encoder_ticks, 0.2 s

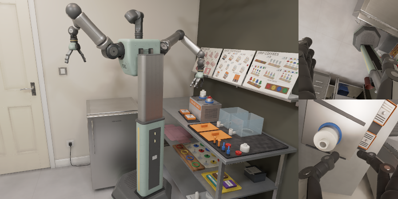R joints -38 123 -98 107 47 15 5, -14 -665 296, 1 1 -100, -6 100 1, 33, tips 0 -27 145, 23 102 129, 0 24 147, -23 102 129. L joints 0 136 9 121 -69 43 -137, 393 400 564, 0 0 -100, 0 -100 0, 126, tips 0 76 145, 23 -74 147, 0 -74 147, -23 -74 147. Torso joints 937. Base. Camera -1373 915 728, 78 -56 -27, -58 -81 1
1615,3451,931,3268,2584,2218,2107,33,0,-27,145,23,102,129,0,24,147,-23,102,129,2053,3601,2154,3420,1269,2541,490,126,0,76,145,23,-74,147,0,-74,147,-23,-74,147,937,0,0,2048

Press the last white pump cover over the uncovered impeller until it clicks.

1617,3447,928,3264,2587,2218,2106,34,0,-27,145,23,102,129,0,25,147,-23,102,129,2058,3600,2154,3424,1267,2541,492,126,0,76,145,23,-74,147,0,-74,147,-23,-74,147,937,-5,-1,2018
